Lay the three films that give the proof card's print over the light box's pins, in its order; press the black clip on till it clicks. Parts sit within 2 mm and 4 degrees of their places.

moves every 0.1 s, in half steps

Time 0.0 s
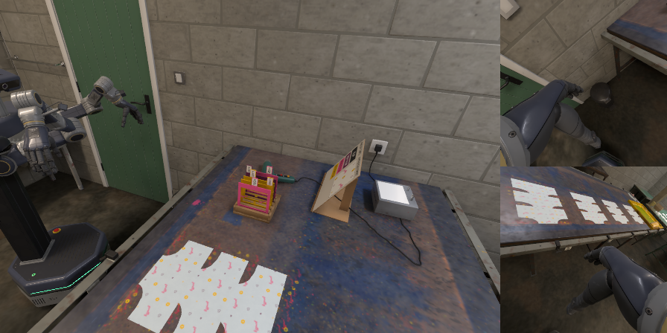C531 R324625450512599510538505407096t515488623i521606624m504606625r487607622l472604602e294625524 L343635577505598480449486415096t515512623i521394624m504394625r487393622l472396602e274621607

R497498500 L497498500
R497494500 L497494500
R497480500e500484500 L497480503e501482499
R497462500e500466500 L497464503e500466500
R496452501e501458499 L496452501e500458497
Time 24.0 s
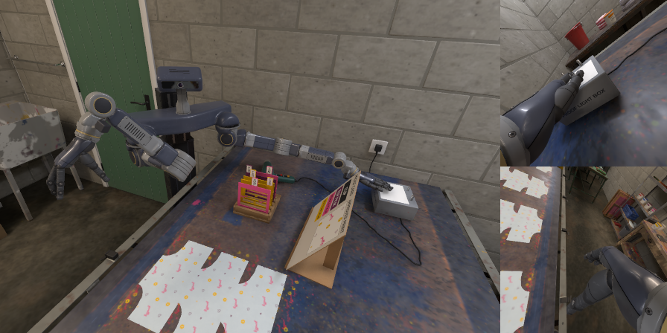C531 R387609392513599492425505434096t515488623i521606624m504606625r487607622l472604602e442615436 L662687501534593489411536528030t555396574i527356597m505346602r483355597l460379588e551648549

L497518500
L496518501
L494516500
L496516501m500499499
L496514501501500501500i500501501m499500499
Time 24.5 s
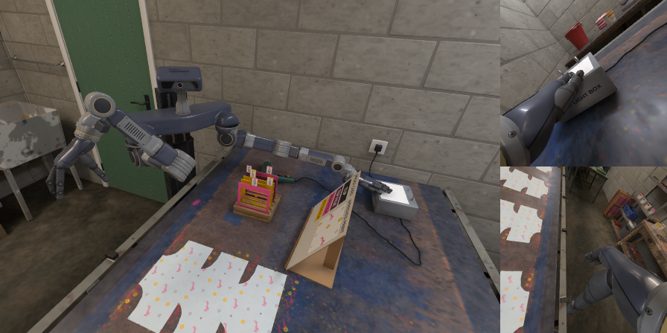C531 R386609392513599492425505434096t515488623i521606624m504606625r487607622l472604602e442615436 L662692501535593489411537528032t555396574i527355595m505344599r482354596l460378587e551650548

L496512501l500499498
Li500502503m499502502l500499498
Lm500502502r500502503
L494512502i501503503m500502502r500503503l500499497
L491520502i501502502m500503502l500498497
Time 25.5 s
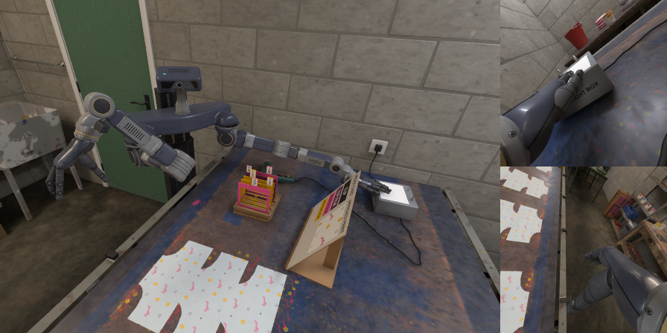C531 R386610392513599492425505434096t515488623i521606624m504606625r487607622l472604602e442616436 L660693501535593489411536528034t556396573i527352591m504342595r482351591l460376581e550652551

L464528513506500516500i500506508m501506505r501506508l499501500e500498530
L465524515506498519500t499500501i500508510m501507508r501509511e499496523
L467522514506498519500i500510513m501508510r502511513l500501502e498502515
L468524512505498517500i500509511m500509511r501510512l501501503e499500514
L475526511i500510512m500509511r501511512l501501503e500502506
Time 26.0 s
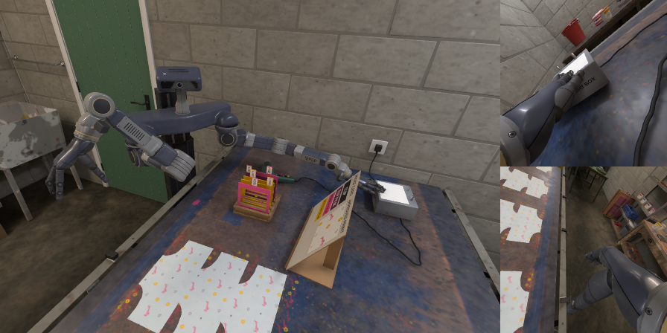C531 R386610392513599492425505434096t515488623i521606624m504606625r487607622l472604602e442616436 L653693503531595490410532529035t556396574i527352591m504342594r482350591l459376581e549651560

L485530510505500514500i500511513m500509512l501501503
Li500511513m500510512r501511512l500502503
Li500512513m500510512
L490528506i500512513m500510512l500500501
L490510506i499513514m500511513r501511512
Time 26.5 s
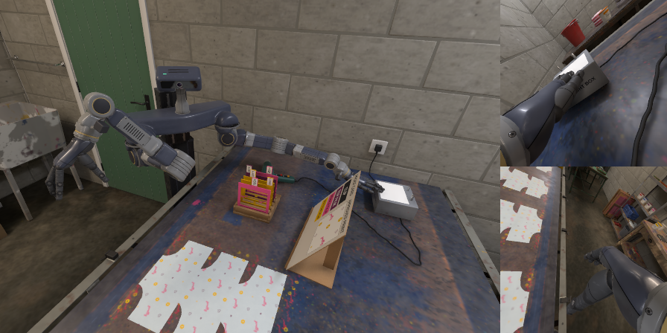C531 R386610392513599492425505434096t515488623i521606624m504606625r487607622l472604602e443615436 L653692503531595490410532530033t556396574i527354593m504343596r482352594l460378585e549652561

L490488506i499514514r501511513
L490468504i499514513r501512512
L491456502505500509500m500509510r500509509
L496456501510504502500i499509507m500504505r500507506
L497466497516510494500i500497497m500495496r499495495
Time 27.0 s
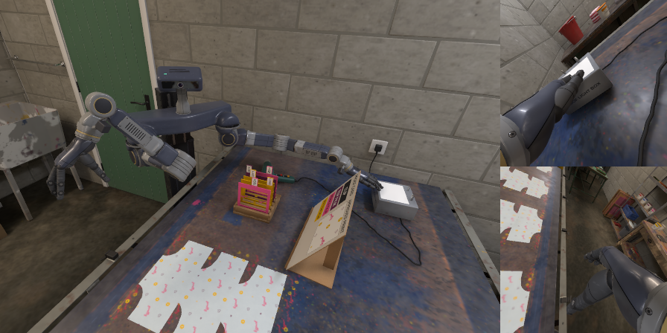C531 R387609392513599492425504434096t515488623i521606624m504606625r487607622l472604602e442615436 L652684504526596493409527531020t556396574i526368608m504354610r483365608l460377585e550646561

L499482499520516490500i500492493m500493493r499490490
L501494499523516490500i501491492
L503498500522516489500i500493493m500497496r500494494
L504498499522516489500i500495495e500490494
L504496499522516489500
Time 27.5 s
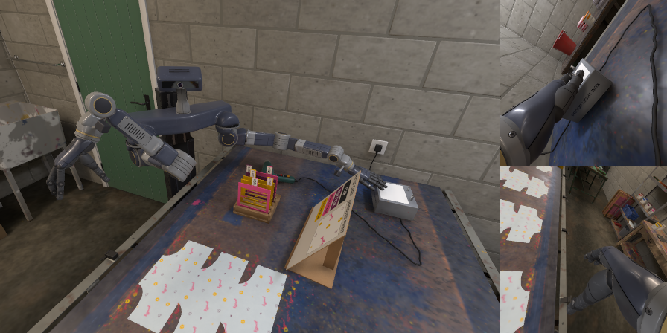C531 R387609392513599492425504434096t515488623i521606624m504606625r487607622l472604602e442615436 L653681504536593510418527551028t556396574i526359599m504347603r482355598l460377585e551644560

L504492499522516489500m500499499
L504494499521516487500i500499499
L506494500521516487500
L507494499522518489500
L506490498522518489500
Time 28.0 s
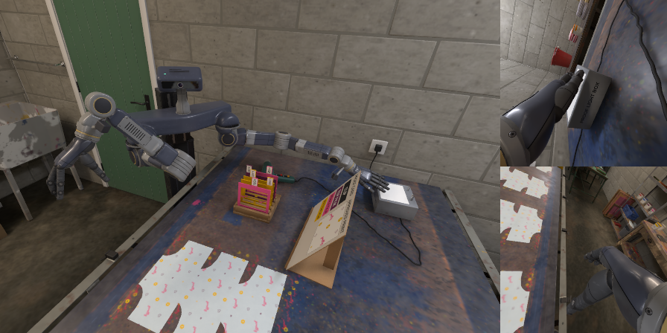C531 R387609392513599492425505434096t515488623i521606624m504606625r487607622l472604602e442615436 L656680504549585522431522568029t556396574i526357597m504346602r483355598l460377585e551643558

L504490496522516489500
L506488495522516486500
L509486495521516487500
L507486493522516489500
L508490488522514486500
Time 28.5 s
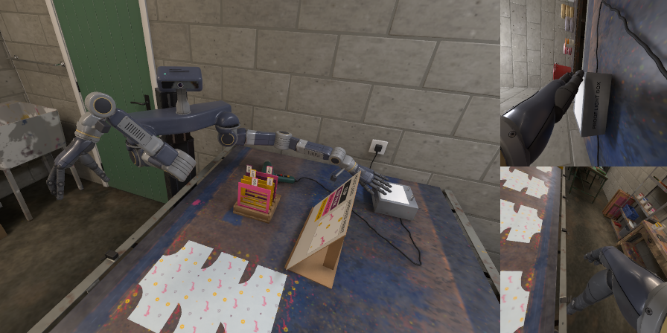C531 R387609392513599492425505434096t515488623i521606624m504606625r487607622l472604602e442615436 L660676503562573530445513582029t556396574i526357597m504346602r483355598l460377585e552641556

L508494479522512486500
L509500468519510486500
L511506461518508484500
L506524465513502488500
L502540475506494495500
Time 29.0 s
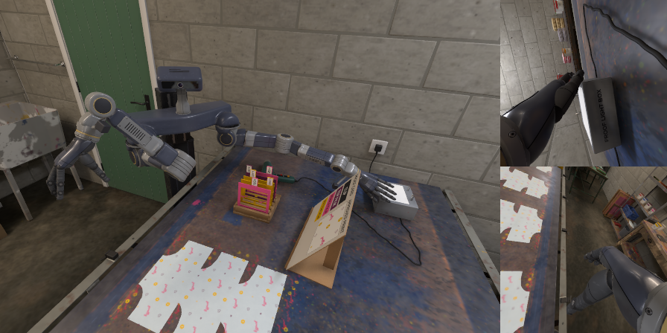C531 R387609392513599492425505434096t515488623i521606624m504606625r487607622l472604602e442615436 L663678494573558537452504588029t556396574i526357597m504346602r483355598l460377585e552642545

L501544486500492497500
L499538493497492500500
L496520498
hold
hold
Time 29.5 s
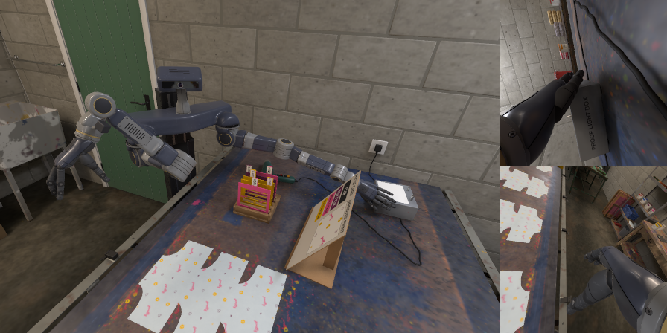C531 R387609392513599492425505434096t515488623i521606624m504606625r487607622l472604602e442615436 L664687492571558540448505585029t556396574i526357597m504346602r483355598l460377585e551645538

hold
L498498510500496500500
L500498518
L500496521500496500500
L501496523500494500500e500492503
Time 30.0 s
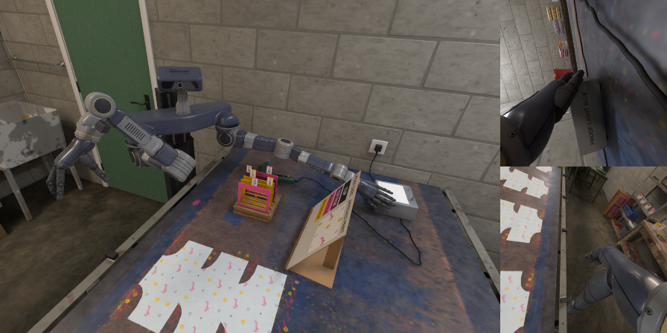C531 R387609392513599492425505434096t515488623i521606624m504606625r487607622l472604602e442615436 L664687495570558542445505584030t556396574i526357597m505346601r483355598l460377585e551645539

L502496520
L501498526500494500500
L502498530m497503504
L506498534499492499500i500500501
L505498533m496505506
